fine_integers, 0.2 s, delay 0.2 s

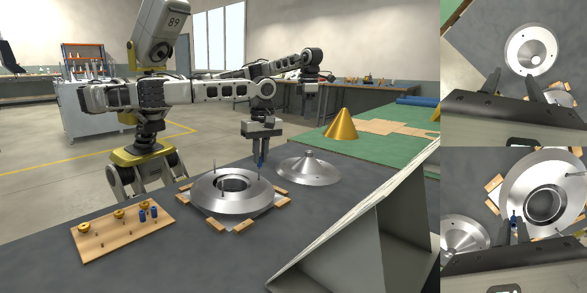R 535 44 943, 0 0 -100, -50 -87 0, 14. L 523 362 1022, 0 0 -100, 58 -82 0, 53. Base. Camera 911 -529 1224, -65 69 -34, 73 68 -1
53519,4376,94265,30320,-8102,-22,1400,52294,36165,102220,29925,9468,29,5252,0,0,0

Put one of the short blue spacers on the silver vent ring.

53515,4382,90270,30321,-8092,-2,49,52306,36174,102208,29925,9470,27,5252,-21,2,-4
